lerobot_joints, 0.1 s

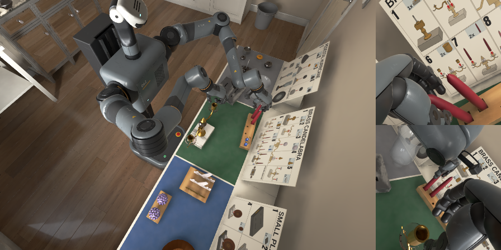R joints 107 46 -91 134 61 -66 92, 417 102 238, 1 -2 -100, 88 48 0, 38, tips 17 20 123, 26 74 125, 6 74 125, -13 40 66. L joints 66 73 -77 110 48 -59 75, 640 242 137, 0 0 -100, -99 -15 0, 26, tips 17 -25 124, 25 -68 125, 6 -68 125, -13 -40 66. Torso joints 598. Base. Camera 539 -428 996, -21 40 -89, 88 47 0
{"right_j1.pos": 107.2, "right_j2.pos": 46.1, "right_j3.pos": -90.9, "right_j4.pos": 134.0, "right_j5.pos": 61.2, "right_j6.pos": -66.1, "right_j7.pos": 92.3, "right_grip.pos": 39, "right_thumb_x.pos": 16.6, "right_thumb_y.pos": 19.8, "right_thumb_z.pos": 123.3, "right_index_x.pos": 26.0, "right_index_y.pos": 74.1, "right_index_z.pos": 124.5, "right_middle_x.pos": 5.6, "right_middle_y.pos": 73.8, "right_middle_z.pos": 124.6, "right_ring_x.pos": -13.1, "right_ring_y.pos": 40.3, "right_ring_z.pos": 66.4, "left_j1.pos": 65.7, "left_j2.pos": 73.5, "left_j3.pos": -77.2, "left_j4.pos": 110.1, "left_j5.pos": 48.4, "left_j6.pos": -59.0, "left_j7.pos": 74.9, "left_grip.pos": 27, "left_thumb_x.pos": 17.1, "left_thumb_y.pos": -25.4, "left_thumb_z.pos": 123.8, "left_index_x.pos": 25.4, "left_index_y.pos": -67.9, "left_index_z.pos": 124.6, "left_middle_x.pos": 5.6, "left_middle_y.pos": -68.0, "left_middle_z.pos": 124.9, "left_ring_x.pos": -13.1, "left_ring_y.pos": -40.0, "left_ring_z.pos": 66.3, "t1.pos": 598.1, "forward.pos": 0.0, "left.pos": 0.0, "turn_left.pos": 0.0}

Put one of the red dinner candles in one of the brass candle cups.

{"right_j1.pos": 107.2, "right_j2.pos": 46.1, "right_j3.pos": -90.9, "right_j4.pos": 134.0, "right_j5.pos": 61.2, "right_j6.pos": -66.1, "right_j7.pos": 92.3, "right_grip.pos": 39, "right_thumb_x.pos": 16.7, "right_thumb_y.pos": 20.1, "right_thumb_z.pos": 123.3, "right_index_x.pos": 25.7, "right_index_y.pos": 74.2, "right_index_z.pos": 124.6, "right_middle_x.pos": 5.6, "right_middle_y.pos": 73.9, "right_middle_z.pos": 124.5, "right_ring_x.pos": -13.2, "right_ring_y.pos": 40.3, "right_ring_z.pos": 66.5, "left_j1.pos": 65.3, "left_j2.pos": 73.3, "left_j3.pos": -77.3, "left_j4.pos": 109.9, "left_j5.pos": 47.7, "left_j6.pos": -58.6, "left_j7.pos": 75.2, "left_grip.pos": 27, "left_thumb_x.pos": 17.2, "left_thumb_y.pos": -25.3, "left_thumb_z.pos": 123.8, "left_index_x.pos": 25.3, "left_index_y.pos": -68.0, "left_index_z.pos": 124.6, "left_middle_x.pos": 5.6, "left_middle_y.pos": -67.6, "left_middle_z.pos": 124.4, "left_ring_x.pos": -13.3, "left_ring_y.pos": -40.0, "left_ring_z.pos": 66.4, "t1.pos": 598.2, "forward.pos": 0.0, "left.pos": 0.0, "turn_left.pos": 0.0}
